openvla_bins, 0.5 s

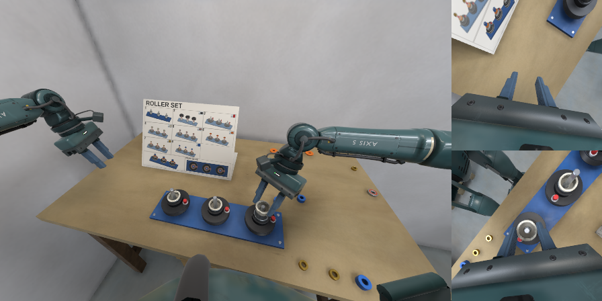R 107 151 419, -33 88 34, -64 -47 61, 40. L -416 33 518, 28 75 60, 7 61 -79, 38. Base. Camera 490, 0 -79 -61

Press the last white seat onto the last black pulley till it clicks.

128 139 137 128 138 136 69 128 128 128 128 128 128 87 128 128 128
